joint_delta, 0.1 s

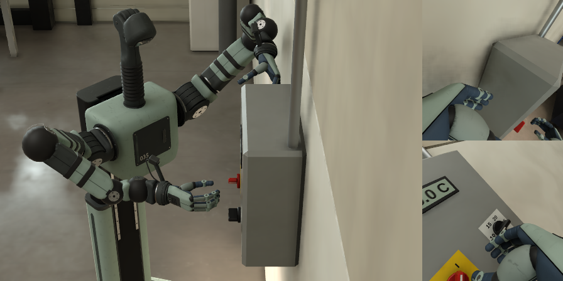R joints 154 43 11 133 -38 36 20, 517 -113 1258, 41 91 8, 91 -41 -2, 32, tips 13 17 104, 18 61 106, 4 61 105, -10 61 102. L joints 152 46 85 90 66 -35 23, 453 114 1434, 3 -89 -45, -93 -19 30, 81, tips 13 10 103, 18 -89 104, 3 -89 105, -11 -90 102. Torso joints 772. Camera 1573 -1109 2381, -61 57 -56, 69 72 -1

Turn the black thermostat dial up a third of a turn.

R458520494457419457287501t500500500i500500500m500500501r500500500
